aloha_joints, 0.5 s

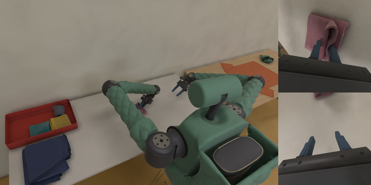R joints 88 75 -109 104 136 -54 -85, 676 -400 916, 0 74 -67, 100 0 0, 60. L joints 88 6 -115 88 85 -104 85, 707 -50 837, -2 64 -77, 2 -77 -64, 24. Torso joints 706. Base. Camera -257 600 1990, 64 -41 -65, -48 -88 9
[1.533, 0.101, -2.012, 1.536, 1.481, -1.817, 1.488, 0.22, 1.536, 1.306, -1.898, 1.820, 2.370, -0.947, -1.491, 0.55, 0.706, 0.000, 0.000, 0.000]

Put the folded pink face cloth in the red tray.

[1.570, 0.040, -2.060, 1.498, 1.544, -1.775, 1.489, 0.22, 1.538, 1.307, -1.897, 1.821, 2.369, -0.949, -1.489, 0.55, 0.705, 0.000, 0.000, 0.000]
